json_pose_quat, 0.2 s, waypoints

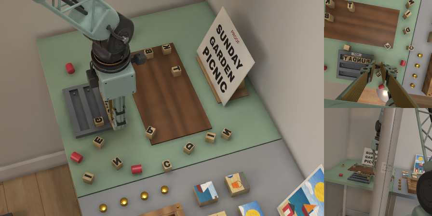R 570 309 86, 1 0 -100, 1 -100 0, 23. Camera 397 -495 1274, 20 55 -81, 94 -33 1
{"arm": {"position": [0.570, 0.309, 0.086], "rotation": [0.002, 1.000, 0.005, 0.003], "gripper": 0.023}}

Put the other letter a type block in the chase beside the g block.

{"arm": {"position": [0.558, 0.329, 0.086], "rotation": [-0.001, 0.979, 0.204, -0.002], "gripper": 0.012}}
